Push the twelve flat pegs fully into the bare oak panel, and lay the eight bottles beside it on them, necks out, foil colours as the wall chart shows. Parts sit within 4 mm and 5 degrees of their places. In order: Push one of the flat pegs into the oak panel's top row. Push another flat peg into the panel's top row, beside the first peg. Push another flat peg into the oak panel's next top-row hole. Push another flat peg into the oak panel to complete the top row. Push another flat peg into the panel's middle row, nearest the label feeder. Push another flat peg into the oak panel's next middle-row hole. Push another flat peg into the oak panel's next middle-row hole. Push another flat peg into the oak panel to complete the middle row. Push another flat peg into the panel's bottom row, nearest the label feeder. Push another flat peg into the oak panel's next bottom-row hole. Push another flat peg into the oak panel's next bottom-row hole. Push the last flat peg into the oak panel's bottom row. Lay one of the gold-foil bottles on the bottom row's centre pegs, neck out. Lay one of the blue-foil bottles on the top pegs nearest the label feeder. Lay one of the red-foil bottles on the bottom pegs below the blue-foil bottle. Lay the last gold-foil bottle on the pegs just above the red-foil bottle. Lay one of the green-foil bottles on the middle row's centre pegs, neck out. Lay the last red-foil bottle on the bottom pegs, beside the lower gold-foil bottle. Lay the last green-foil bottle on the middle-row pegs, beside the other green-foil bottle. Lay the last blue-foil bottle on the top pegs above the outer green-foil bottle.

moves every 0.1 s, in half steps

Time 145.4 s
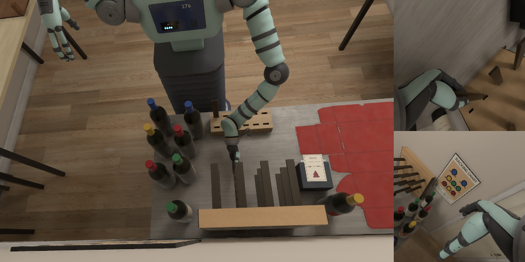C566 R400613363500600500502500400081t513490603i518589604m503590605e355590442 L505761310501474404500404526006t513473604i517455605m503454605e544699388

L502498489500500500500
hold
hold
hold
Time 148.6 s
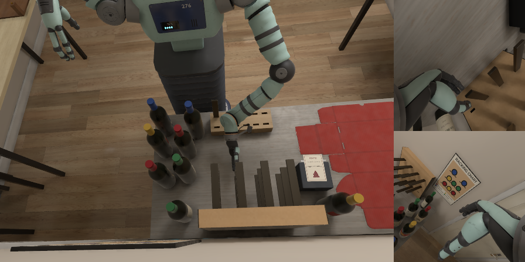C566 R400613363500600500502500400081t513490603i518589604m503590605e355590442 L504758317501483402501402517026t513480604i518441605m503441605e549696388

L489464552531502503500
L490464543535500502500
L489462540535500502500
L489460540535502502500
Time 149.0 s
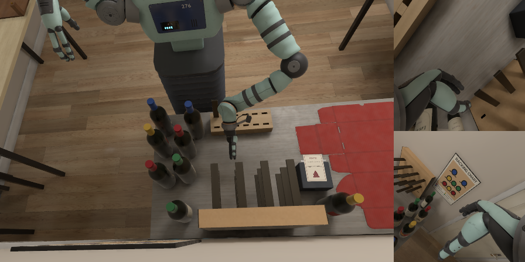C566 R400613363500600500502500400081t513490603i518589604m503590605e356590442 L502751326501509400503400491026t513480604i518441605m503441605e557686386

L491460539535502502500
L490460537535500502500
L490460535535500502500
L490460535535502502500
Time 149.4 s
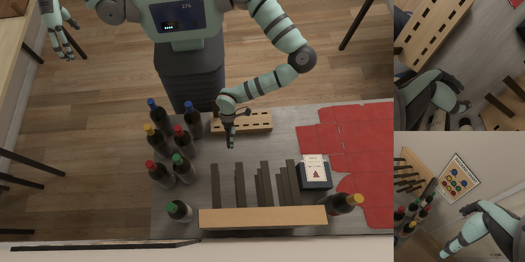C566 R400613363500600500502500400081t513490603i518589604m503590605e355590442 L500744335499535406504407465026t513480604i518441605m503441605e561675383

L489460533535502502500
L489460533535502502500
L488460536537502502500
L488462536537502502500
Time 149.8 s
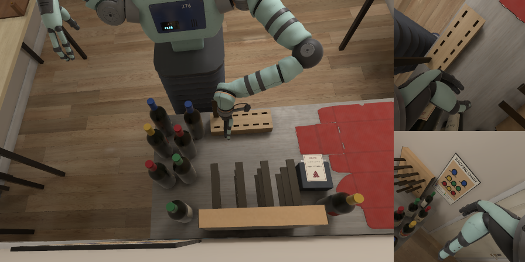C566 R400613363500600500502500400081t513490603i518589604m503590605e356590442 L497736343497559419505420441026t513480604i518441605m503441605e561664380

L486464538538502504500
L486466538536502504500
L486468538535502502500
L487470540537502502500
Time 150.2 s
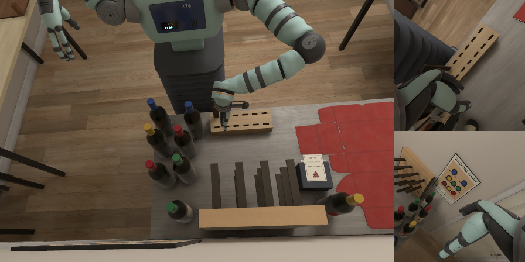C566 R400613363500600500502500400081t513490603i518589604m503590605e355590442 L494730352494578438505438421026t513480604i518441605m503441605e560655378

L487472540538502504500
L487474542536504504500
L486476544536504504500
L486480544538502504500
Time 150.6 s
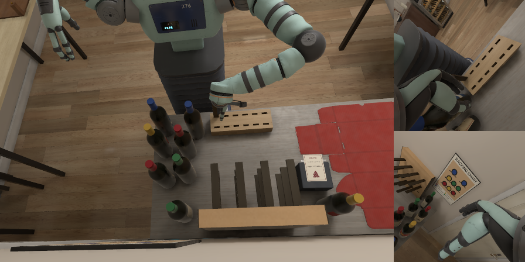C566 R400613363500600500502500400081t513490603i518589604m503590605e355590442 L491726362491592462505462408026t513480604i518441605m503441605e558651376

L486482544538502504500
L484482547536504504500
L485486549536504504500
L484490553534502504500
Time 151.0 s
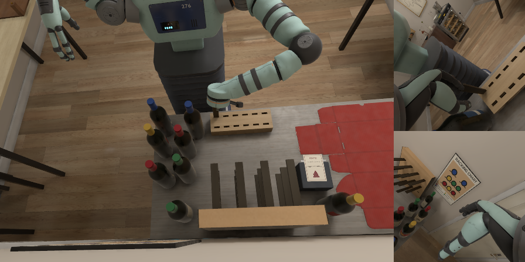C566 R400613363500600500502500400081t513490603i518589604m503590605e355590442 L487723373487599488503489401026t513480604i518441605m503441605e555652375

L484500553527502502500
L487510548519502502500
L491510533
hold
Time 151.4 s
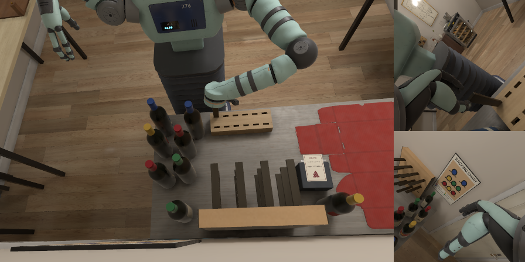C566 R400613363500600500502500400081t513490603i518589604m503590605e355590442 L485725381486599500502500400026t513480604i518441605m503441605e554656374

L501498504
hold
L500500502
L500516502
L500538502e491522498
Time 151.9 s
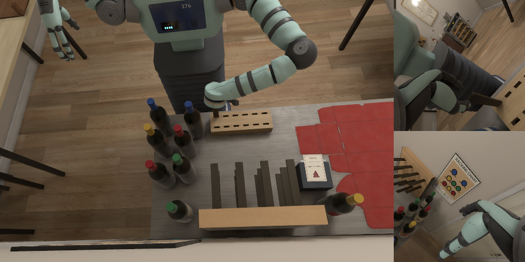C566 R400613363500600500502500400081t513490603i518589604m503590605e355590442 L485727382486599500502500400026t513480604i518441605m503441605e553657374

L500552502
L502556501
L502552501
L501542504
